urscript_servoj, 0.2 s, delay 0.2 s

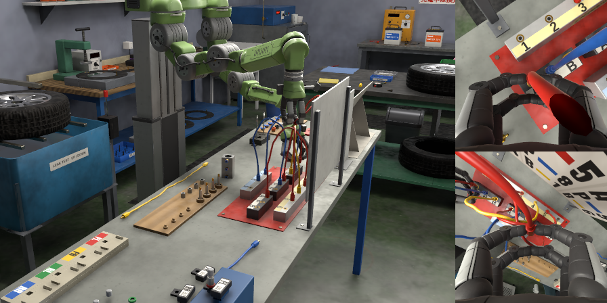R joints 15 53 42 14 54 -138 92, 666 -355 279, 1 2 -100, 59 -81 0, 9, tips 19 -13 131, 18 12 131, -18 5 129, -18 -5 129. L joints -29 13 49 30 26 -80 106, 615 -113 55, 34 -25 -91, -58 -81 0, 9, tips 18 12 131, 18 -13 130, -18 -5 130, -18 5 130. Torso joints 797. Base. Camera 1167 -1797 720, -43 84 -34, 89 46 1
servoj([0.2687, 0.9283, 0.7326, 0.2389, 0.9400, -2.4149, 1.6015]) # right
rq_move(237) # right
set_thumb([0.019, -0.013, 0.131]) # right
set_index([0.018, 0.012, 0.131]) # right
set_middle([-0.018, 0.005, 0.129]) # right
set_ring([-0.018, -0.005, 0.129]) # right
servoj([-0.5060, 0.2218, 0.8607, 0.5308, 0.4495, -1.3906, 1.8435]) # left
rq_move(237) # left
set_thumb([0.018, 0.012, 0.131]) # left
set_index([0.018, -0.013, 0.130]) # left
set_middle([-0.018, -0.005, 0.130]) # left
set_ring([-0.018, 0.005, 0.130]) # left
set_torso([0.797])
set_base([0.000, 0.000, 0.0000])

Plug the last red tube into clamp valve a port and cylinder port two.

servoj([0.2689, 0.9295, 0.7311, 0.2385, 0.9402, -2.4145, 1.6014]) # right
rq_move(255) # right
set_thumb([0.018, 0.007, 0.117]) # right
set_index([0.018, -0.017, 0.108]) # right
set_middle([-0.018, -0.019, 0.108]) # right
set_ring([-0.018, 0.020, 0.108]) # right
servoj([-0.5073, 0.2149, 0.8469, 0.5324, 0.4396, -1.3644, 1.8346]) # left
rq_move(255) # left
set_thumb([0.018, -0.007, 0.117]) # left
set_index([0.018, 0.016, 0.106]) # left
set_middle([-0.018, 0.023, 0.106]) # left
set_ring([-0.018, -0.022, 0.107]) # left
set_base([0.000, 0.000, 0.0002])
